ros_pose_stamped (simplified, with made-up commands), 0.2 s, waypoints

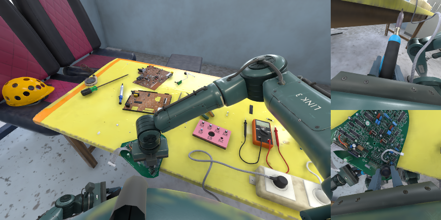R 364 -9 636, 1 1 -100, -1 -100 -1, 26. L 331 121 472, 14 -93 -34, -99 -15 -1, 27. Base. Head -10 45. Camera 110 -14 1165, 70 -12 -71, -17 -98 0
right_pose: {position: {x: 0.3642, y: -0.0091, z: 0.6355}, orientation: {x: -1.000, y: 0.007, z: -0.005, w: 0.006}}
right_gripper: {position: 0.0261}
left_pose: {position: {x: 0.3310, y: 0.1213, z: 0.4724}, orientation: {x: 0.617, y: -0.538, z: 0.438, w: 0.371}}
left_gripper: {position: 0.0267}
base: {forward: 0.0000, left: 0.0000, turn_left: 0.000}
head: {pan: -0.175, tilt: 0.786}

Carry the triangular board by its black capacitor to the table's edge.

right_pose: {position: {x: 0.3653, y: -0.0083, z: 0.6345}, orientation: {x: -1.000, y: 0.007, z: -0.007, w: 0.006}}
right_gripper: {position: 0.0005}
left_pose: {position: {x: 0.3308, y: 0.1208, z: 0.4726}, orientation: {x: 0.619, y: -0.535, z: 0.440, w: 0.371}}
left_gripper: {position: 0.0003}
head: {pan: -0.176, tilt: 0.786}
